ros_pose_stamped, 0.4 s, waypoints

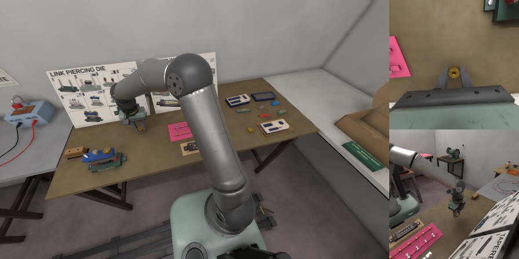R 489 316 51, 0 0 -100, -2 100 0, 27. Base. Camera 6 133 586, 60 -14 -79, -23 -97 0
pose: {position: {x: 0.4892, y: 0.3159, z: 0.0509}, orientation: {x: 0.011, y: -1.000, z: 0.000, w: 0.001}}
gripper: {position: 0.0268}
base: {forward: 0.0000, left: 0.0000, turn_left: 0.000}

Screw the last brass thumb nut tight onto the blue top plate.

pose: {position: {x: 0.4689, y: 0.3448, z: 0.0898}, orientation: {x: 0.277, y: -0.961, z: 0.000, w: 0.000}}
gripper: {position: 0.0007}
base: {forward: 0.0000, left: 0.0001, turn_left: 0.000}
